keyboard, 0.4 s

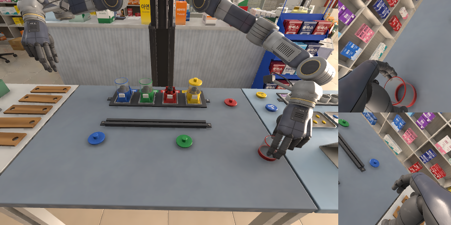R -424 243 567, 0 100 0, 33 0 -94, 66, tips 15 6 124, 24 87 125, 6 87 125, -10 40 66, -22 39 60. L 341 394 321, 0 100 0, 51 0 86, 66, tips 15 -7 124, 23 -89 125, 6 -87 125, -10 -40 66, -21 -39 60. Base. Camera 445, 1 64 77, 100 -2 0

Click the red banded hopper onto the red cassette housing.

L> f3 x12 thumb 0 -7 0 index 0 5 1 middle 0 4 0
